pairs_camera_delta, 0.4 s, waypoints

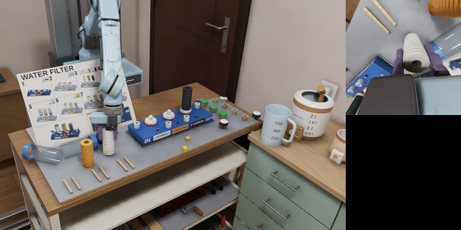R -216 76 1207, -4 95 32, -99 0 -12, 41. Base. Camera 1584, 5 -86 -51

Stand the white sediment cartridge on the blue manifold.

position x=+89 y=-112 z=+55 rotation rx=+0.6 ry=-7.5 rz=-5.0 grip=-10
